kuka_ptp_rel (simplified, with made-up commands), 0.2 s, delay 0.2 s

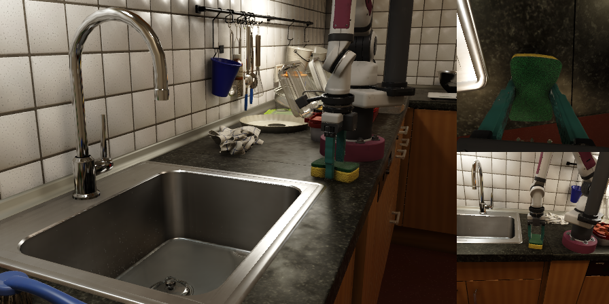R joints -45 30 141 -4 15 -83, 162 162 879, -6 -6 -100, -82 -56 8, 48. Camera 721 973 1164, -34 -91 -25, -94 35 0

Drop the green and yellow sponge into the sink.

PTP_REL {A1 0.52, A2 -4.33, A3 -0.13, A4 -1.40, A5 5.16, A6 -1.76}
GRIP(46.5)
